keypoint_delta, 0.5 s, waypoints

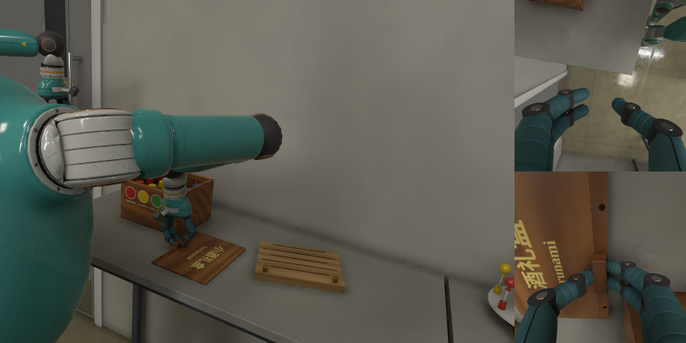R -157 520 940, 12 99 11, -90 7 43, 10, tips 0 -14 145, 12 13 146, -12 13 146. L -571 271 1086, 1 100 0, -31 0 -95, 28, tips 0 23 145, 12 -22 147, -12 -22 146. Base. Camera 541, 4 29 96, 99 -12 0

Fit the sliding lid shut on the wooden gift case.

R499431500492500504510499496t500528484i500478490m500479490 L500500500501500504499500496t500499500i500500500m500501500 B500500500
